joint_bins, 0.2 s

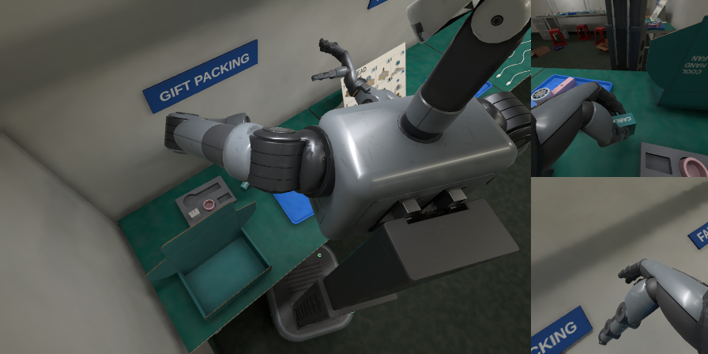R joints -2 37 -22 110 -126 -10 -133, 542 -62 1242, 50 86 -7, 80 -43 42, 96, tips 17 -13 122, 29 106 123, 6 107 125, -18 107 121. L joints 51 46 -96 65 -68 76 79, 346 233 900, -32 41 -86, 65 75 12, 21, tips 17 -28 123, 25 -65 125, 6 -66 124, -13 -42 56. Torso joints 882. Base. Camera -169 314 1838, 48 -14 -87, -25 -97 2

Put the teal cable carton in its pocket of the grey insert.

128 128 128 128 128 128 128 255 128 128 128 128 128 128 128 128 128 128 128 128 134 135 121 138 112 131 115 16 128 128 128 128 128 128 128 128 128 128 128 128 128 128 128 128
